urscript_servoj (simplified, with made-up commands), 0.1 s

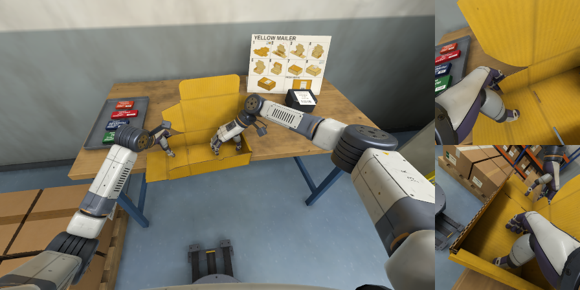R joints 71 23 -85 61 113 -65 -74, 594 -57 17, 0 1 -100, -20 98 1, 74, tips 18 0 124, 21 89 125, 4 89 125, -12 91 122, -27 91 109. L joints 24 22 -19 101 25 -74 44, 604 171 30, 5 -37 -93, -98 -21 3, 62, tips 15 -8 125, 21 -85 126, 4 -85 125, -12 -86 122, -26 -84 111. Torso joints 671. Base. Head -2 49. Camera 125 -2 580, 66 -2 -75, -3 -100 0
right: servoj([1.2450, 0.4022, -1.4812, 1.0707, 1.9640, -1.1417, -1.2958])
right: rq_move(59)
right: set_thumb([0.018, 0.000, 0.124])
right: set_index([0.021, 0.089, 0.125])
right: set_middle([0.004, 0.089, 0.125])
right: set_ring([-0.012, 0.091, 0.122])
right: set_little([-0.027, 0.091, 0.109])
left: servoj([0.4143, 0.3912, -0.3378, 1.7584, 0.4304, -1.2985, 0.7595])
left: rq_move(90)
left: set_thumb([0.015, -0.008, 0.125])
left: set_index([0.021, -0.085, 0.126])
left: set_middle([0.004, -0.085, 0.125])
left: set_ring([-0.012, -0.086, 0.122])
left: set_little([-0.026, -0.084, 0.111])
set_torso([0.671])
set_base([0.000, 0.000, 0.0000])
set_head([-0.0329, 0.8496])

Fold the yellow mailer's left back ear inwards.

right: servoj([1.2248, 0.4010, -1.4727, 1.0462, 1.9721, -1.1451, -1.3263])
right: rq_move(100)
right: set_thumb([0.015, 0.007, 0.124])
right: set_index([0.021, 0.088, 0.125])
right: set_middle([0.004, 0.090, 0.126])
right: set_little([-0.028, 0.092, 0.109])
left: servoj([0.4181, 0.3897, -0.3390, 1.7517, 0.4308, -1.2979, 0.7580])
left: rq_move(88)
left: set_index([0.021, -0.086, 0.126])
left: set_middle([0.004, -0.085, 0.126])
left: set_ring([-0.012, -0.087, 0.122])
left: set_little([-0.027, -0.088, 0.109])
